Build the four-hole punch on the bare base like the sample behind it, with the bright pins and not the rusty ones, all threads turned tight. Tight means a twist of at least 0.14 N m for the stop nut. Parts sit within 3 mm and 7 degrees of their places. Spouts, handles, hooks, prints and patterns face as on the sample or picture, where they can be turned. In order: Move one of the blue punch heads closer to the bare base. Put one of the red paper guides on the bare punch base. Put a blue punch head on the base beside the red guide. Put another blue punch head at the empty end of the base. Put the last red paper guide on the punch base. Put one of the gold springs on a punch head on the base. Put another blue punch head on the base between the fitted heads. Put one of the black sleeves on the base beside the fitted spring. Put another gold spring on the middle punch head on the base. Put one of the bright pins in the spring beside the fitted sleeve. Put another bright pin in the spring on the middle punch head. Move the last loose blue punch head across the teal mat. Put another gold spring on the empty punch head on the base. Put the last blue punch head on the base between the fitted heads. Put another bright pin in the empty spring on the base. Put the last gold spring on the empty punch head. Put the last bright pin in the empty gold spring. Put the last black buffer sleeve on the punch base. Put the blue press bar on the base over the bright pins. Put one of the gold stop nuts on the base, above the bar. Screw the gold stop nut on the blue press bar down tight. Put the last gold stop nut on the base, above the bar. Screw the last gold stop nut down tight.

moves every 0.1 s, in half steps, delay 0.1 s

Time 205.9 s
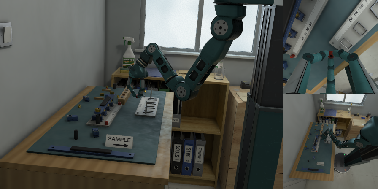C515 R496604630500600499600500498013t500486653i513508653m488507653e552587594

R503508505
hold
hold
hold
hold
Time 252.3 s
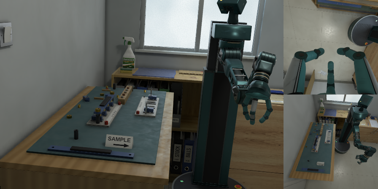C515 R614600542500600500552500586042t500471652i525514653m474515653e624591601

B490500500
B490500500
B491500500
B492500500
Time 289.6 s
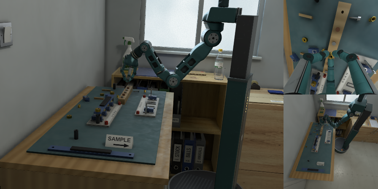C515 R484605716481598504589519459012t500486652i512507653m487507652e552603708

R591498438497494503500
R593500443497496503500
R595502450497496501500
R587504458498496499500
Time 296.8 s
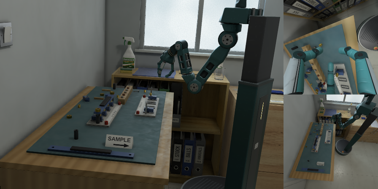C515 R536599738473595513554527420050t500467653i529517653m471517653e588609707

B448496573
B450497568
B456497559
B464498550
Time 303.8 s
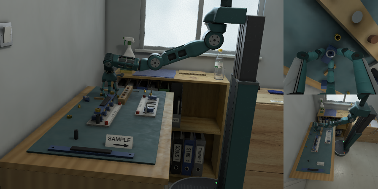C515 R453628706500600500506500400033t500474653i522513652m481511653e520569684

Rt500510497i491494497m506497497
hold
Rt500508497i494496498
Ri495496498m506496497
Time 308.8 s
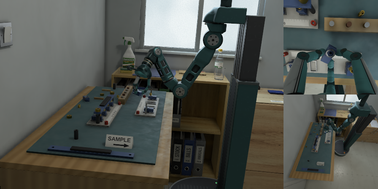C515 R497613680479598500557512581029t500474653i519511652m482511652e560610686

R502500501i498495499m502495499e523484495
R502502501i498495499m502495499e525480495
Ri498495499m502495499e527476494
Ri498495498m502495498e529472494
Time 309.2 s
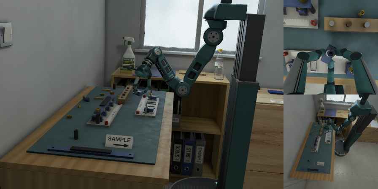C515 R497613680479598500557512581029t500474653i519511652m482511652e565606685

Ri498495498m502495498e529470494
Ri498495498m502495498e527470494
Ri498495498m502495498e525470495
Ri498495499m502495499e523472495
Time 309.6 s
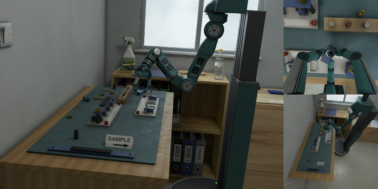C515 R497613680479598500557512581029t500474653i519511652m482511652e571599684

R500498500i498495499m502495499e520474496
Ri498495499m502495499e516478497
Ri498495498m502495498
Ri498495498m502495498e507492498
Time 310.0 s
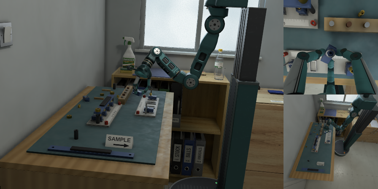C515 R497613680479598500557512581029t500474653i519511652m482511652e574595683

Ri498495498m502495498
R500496500i498495499m502495499
Ri498495499m502495499
Ri498495499m502495499
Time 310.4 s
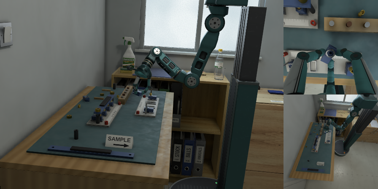C515 R498613680479598500557512581029t500474653i519511652m482511652e574594683

Ri498495498m502495498
Ri498495498m502495498
R500494500i498495498m502495498
R503488497i498495498m502495498
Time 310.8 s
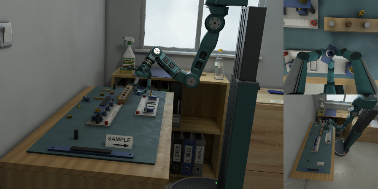C515 R497613680479598500557512581029t500474653i519511652m482511652e574594683

R509480490501496498500i498495499m502495499
R514478481502488494500i498495499m502495499
R524486470502480492500i498495499m502495499
R533498460502472488500i498495498m502495498
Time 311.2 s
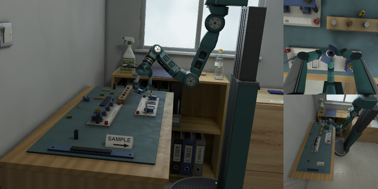C515 R500609677482598500552510585029t500474653i519511652m482511652e572593683

R538510453500468485500i498495498m502495498
R538518451500466487500i498495498m502495498
R540528454500466487500i498495499m502495499
R538532458500468487500i498495499m502495499
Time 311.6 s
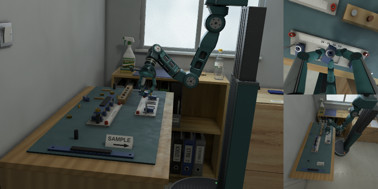C515 R508612667491600497531505595029t500474653i519511652m482511652e573594680

R530536465499474491500i498495499m502495499
R523534474498480493500i498495498m502495498
R513524485i498495498m502495498
R506514495499496497500i498495498m502495498
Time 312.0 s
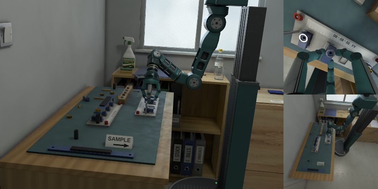C515 R514620660498600496514504599029t500474653i519511652m482510652e576594679

Ri498495498m502495498
Ri498495499m502495499
Ri498495499m502495499
Ri498495499m502495499
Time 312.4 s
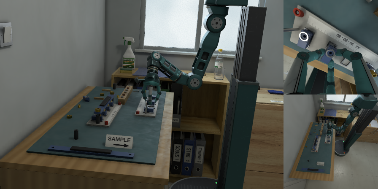C515 R515621660499600496513504599029t500474653i519511652m482511652e576595679

Ri498495498m502495498
Ri498495498m502495498
Ri498495498m502495498
Ri498495499m502495499
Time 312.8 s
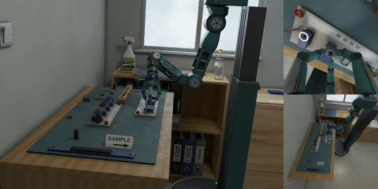C515 R515621660499600496514504599029t500474653i519511652m482510652e576595679

R500500500501500503500i498495499m502495499
R501500498501498509500i498495499m502495499
R501498498502498513500i498495498m502495498
R503498499i498495498m502495498
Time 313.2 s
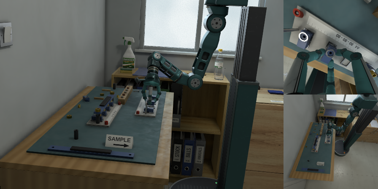C515 R514621660495600496513504599029t500474653i519511652m482511652e579595679

R502502501501498504500i498495498m502495498
R500510500i498495498m502495498
R500520500i498495499m502495499
R500518500i498495499m502495499
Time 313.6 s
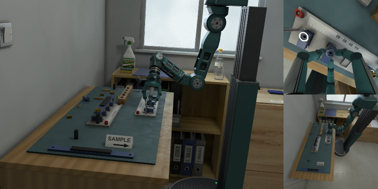C515 R514623660491600497512504599029t500474653i519511652m482510652e581596679

R502512501i498495499m502495499
Ri498495498m502495498
R500502500i498495499m502495498
Ri498495499m502495498
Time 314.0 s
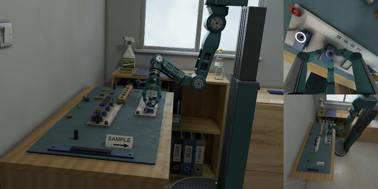C515 R515625660491600497512504599029t500474653i518511652m482511652e582596679

Ri499495499m502495498
Ri499495499m502495498
Ri499495499m502495498
Ri499495499m502495498
Ri499495499m502495499
Ri499495499m502495499
R500496500i499495499m502495499
R500492500i499495499m503494498
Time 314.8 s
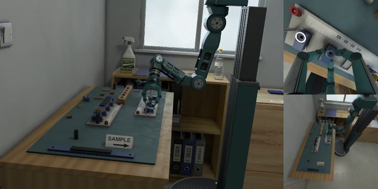C515 R515625660491600497512504599029t500474653i518511652m482511652e582596679

R498486499i498495498m502495498
R500484500i498495498m502495498
R500488500i498495498m502495498
R500494500i498495499m502495499
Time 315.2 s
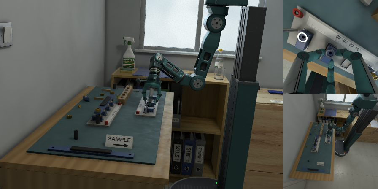C515 R514622660491600497512504599029t500474653i518511652m482510652e580595679

Ri498495499m502495499
R500498500i498495499m502495499
Ri498495498m502495498
Ri498495498m502495498
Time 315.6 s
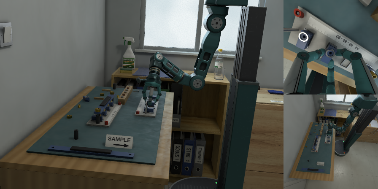C515 R514622660492600497512504599029t500474653i518511652m482510652e580595679

Ri498495498m502495498
Ri498495499m502495499
Ri498495499m502495499
Ri498495499m502495499
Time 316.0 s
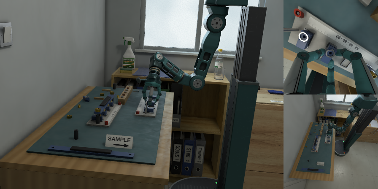C515 R514622660491600497512504599029t500474653i518511652m482510652e580595679

Ri498495498m502495498
R500496500499502496500i498495498m502495498
R500492500500502492500i498495498m502495498
R497490501i498495498m502495498
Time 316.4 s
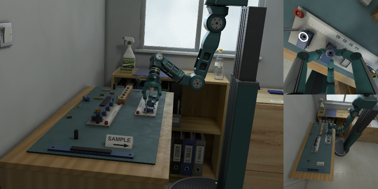C515 R514622660493600497513504599029t500474653i518511652m482510652e578595679

Ri498495499m502495499
R500508500i498495499m502495499
R503520499i498495499m502495499
R503520499i498495498m502495498
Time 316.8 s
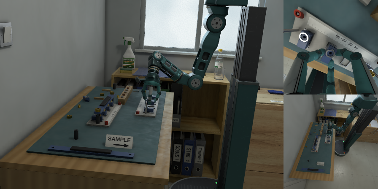C515 R514622660495600497513503599029t500474653i518511652m482510652e579595679

R500514500i498495498m502495498
Ri498495498m502495498
Ri498495499m502495499
R500500500i499495499m502495498
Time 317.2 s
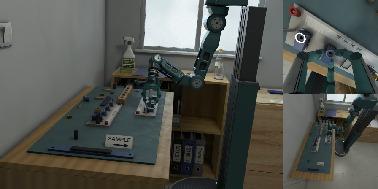C515 R514625660495600497513503599029t500474653i518510652m482511652e579595679

Rt500508497i494497498m506496497
hold
hold
R500500500501500498500
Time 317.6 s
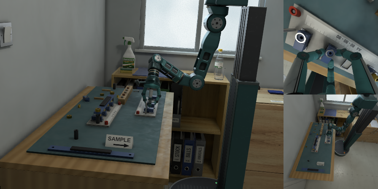C515 R514625660495600497513503599028t500474653i518510652m482510652e579595679

Rt500506498i498499499m502499499
R500498500t500501499i503502500m497502500
R500496500t500498499i507504501m494504501
R498492499i507504501m493504501
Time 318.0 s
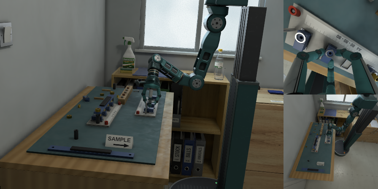C515 R514624660496600498513503599031t500473653i519511652m481511652e579595679

R498486499t500499499m494503500
R499474502499502502500i502501500m498501500
R495460509499506504500
R485456527499518504500
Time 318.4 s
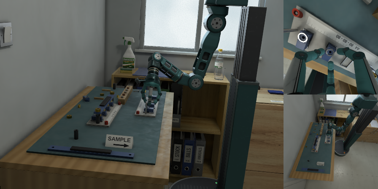C515 R514620660495600497514503599041t500472652i525514653m475514652e577595679

R472458543499530504500
R459470563499542504500
R448482578499552504500
R443488587499556504500
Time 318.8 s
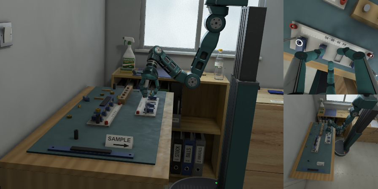C515 R507612671491600498538505592040t500472652i525514652m475514652e572593682

R445490590499556504500
R447492590499554504500
R445492590499552504500
R445494590499550504500
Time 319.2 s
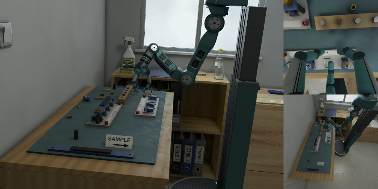C515 R495610690489599500571508570040t500472652i525514652m475514652e566591688

R446498592499550504500
R448500593499548504500
R448500591498546506500
R448502591498544506500
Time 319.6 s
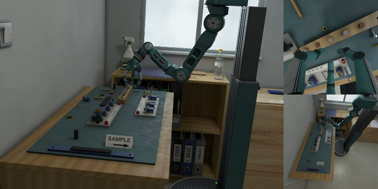C515 R484610710487599503591511539040t500472652i525514652m475514652e560587695

R448504593498544506500
R450506593498544506500
R450508591498542506500
R452510592498540508500
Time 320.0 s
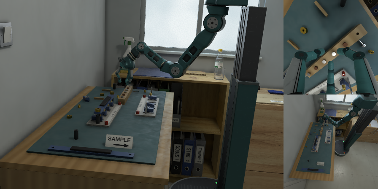C515 R473611730485599505599515507040t500472652i525514652m475514652e552580702

R452510592498540508500
R454514593498540506500
R455516589498538506500
R461516576498532506500
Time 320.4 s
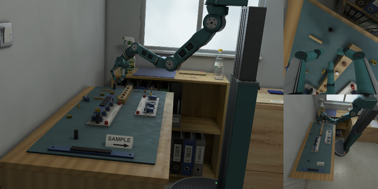C515 R463613750483598507596518478040t500472652i525514652m475514652e544571711

R469516559498524506500
R480514536499516504500
R491510516
hold
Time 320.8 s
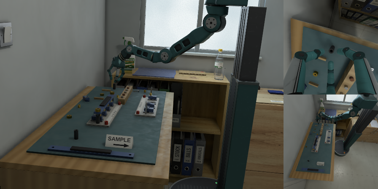C515 R457616762481598508590520462040t500472652i525514652m475514652e540563715

hold
hold
hold
hold
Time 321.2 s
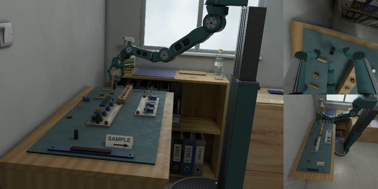C515 R457617762481598508590521463040t500472652i525514652m475514652e540563715

R500498500t500504500i496497500m504498500
hold
Rt500504500i496498500m504498500
Rt500501500i497498499m503498499
R499510497t500504498i493496497m507496497
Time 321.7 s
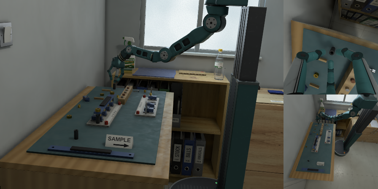C515 R457616762481598508590521463032t500476652i521512653m479512652e540563715

R499524496t500500501i499499500m501499500
R499534496t500503500i496498499m503498499
R499534497t500503499i496498498m504498498
R498524499t500500501i502501501m498501501
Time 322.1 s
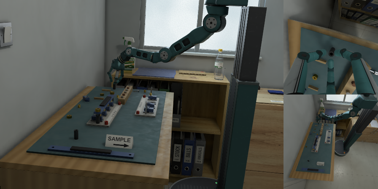C515 R457622761481598508590520463024t500478652i517510651m483510651e539563715

R500514500t500498501
hold
hold
hold
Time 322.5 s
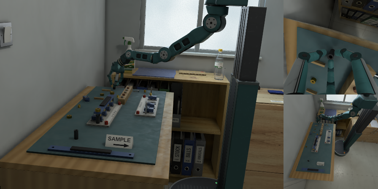C515 R457624761481598508590521463028t500477653i519511652m481511652e539563715

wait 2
Rt500505500i496498500m504498500
hold
Rt500505500i496498500m504498500
Rt500505500i496498500m504498500
Rt500505500i496498500m504498500
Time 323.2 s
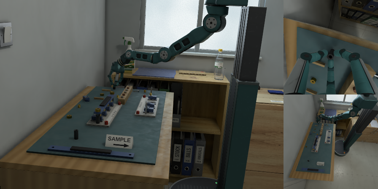C515 R457624761481598508590521463020t500482653i516509652m484509652e539563715

Rt500505500i496497500m504498500
Rt500501499i499499499m501499499
Rt500504498i495497497m504498498
R500500500
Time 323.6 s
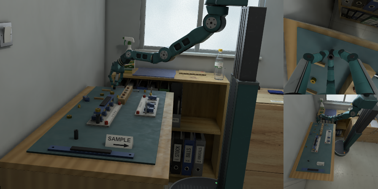C515 R457624761481598508590521463015t500485653i514508653m486508653e539563715

R500494500
R503482499m504498498
R506468494500498500500
R518458483500492500500
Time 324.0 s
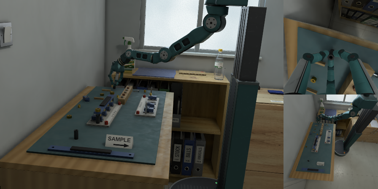C515 R457623761481598508590521463014t500486653i514508652m486508652e540563715

R533452468501486498500
R553452452501480496500
R565456439499476496500
R572462432500472494500
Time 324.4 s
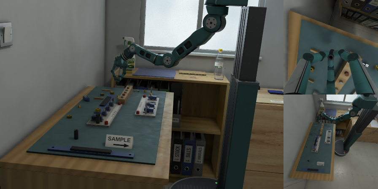C515 R466612753481598507594520474014t500486653i514508652m487508652e549575709

R574466431500470494500
R577468430498470493500
R577472430498468493500
R577474430497468495500
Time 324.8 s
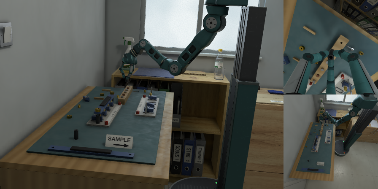C515 R482604738484599503598516494014t500486653i514508652m487508652e558583704

R579478428497468495500
R581482429497466495500
R581486429499464496500
R579490430497464495500
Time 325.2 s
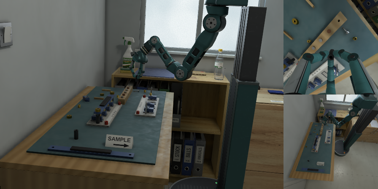C515 R499600723486599500597514519014t500486653i514508652m487508652e567589698

R578494432497466495500
R569500440497468495500
R555508452499474496500
R535512469499482497500
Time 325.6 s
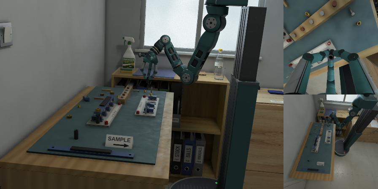C515 R515599709489599497590512541014t500486653i514508652m487508652e575593693

R517512485
R506508495
R500504500498498499500
hold
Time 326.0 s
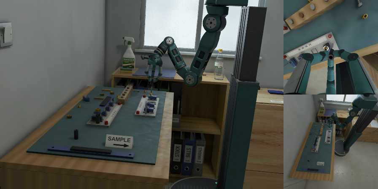C515 R518601706489599495588511546014t500486653i514508652m487508652e578594692

hold
hold
hold
R498502499497500501500
R496502501495502503500
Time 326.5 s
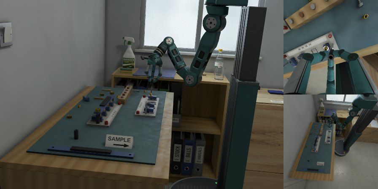C515 R518601706489599494588512547014t500486653i514508652m487508652e577594692

R497500501495502503500
R497502501
R500512500
R500522500
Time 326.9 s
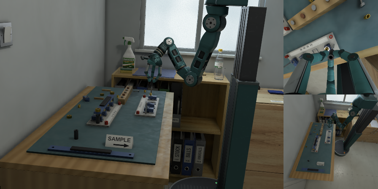C515 R517602706488599492588514546014t500486653i514508652m487508652e578594692

R500530500
R500538500
R500550500
R500558500
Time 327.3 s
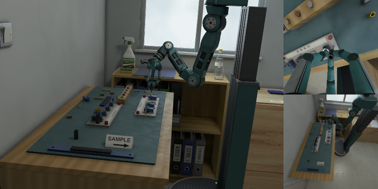C515 R517611706488599492588514546014t500486653i514508652m487508652e583595689

R500554500
R500546500
R500534500
R500520500
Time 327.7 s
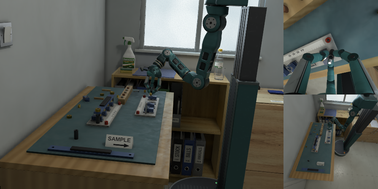C515 R517621706488599492588514546014t500486653i514508652m487508652e588596685

R500508500
R500502500
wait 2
Ri495498498m504499498
Ri495498498m504499498
Ri495498498m504499498
